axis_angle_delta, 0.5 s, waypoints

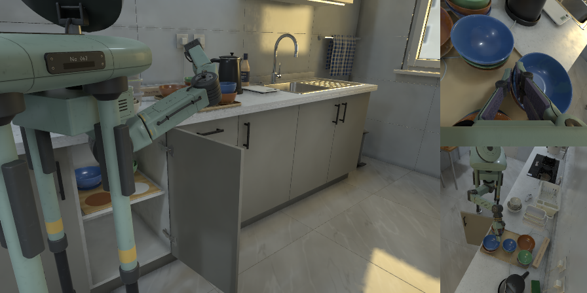R 975 51 938, 73 5 -68, 33 -90 29, 6. Base. Camera -392 -631 1150, 86 39 -34, 42 -91 2

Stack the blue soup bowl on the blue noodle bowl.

position: -1.8 -0.8 5.0; rotation: 0.16 -0.01 0.99 5.3; gripper: 0.0
base: -0.1 0.0 0.0
